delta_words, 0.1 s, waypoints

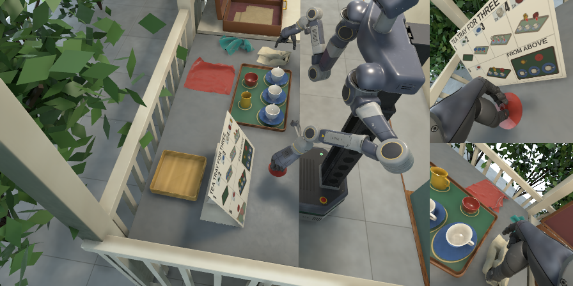R 406 1097 1447, 0 100 0, -98 0 17, 62, tips 15 -6 124, 15 99 125, 6 44 74, -10 40 66, -21 39 60. L 281 1154 679, 0 100 0, 94 0 34, 9, tips 15 -31 124, 24 -54 125, 7 -56 126, -10 -42 56, -22 -42 51. Base. Camera 1270, 0 82 57, 100 0 0

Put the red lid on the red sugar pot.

R away 1 close 1i500498500m500500499r500500498l499500499 L left 4 up 13 away 38 ccw 1 close 9t501486496i498506498m499508497r500500500l501501500 B500500500
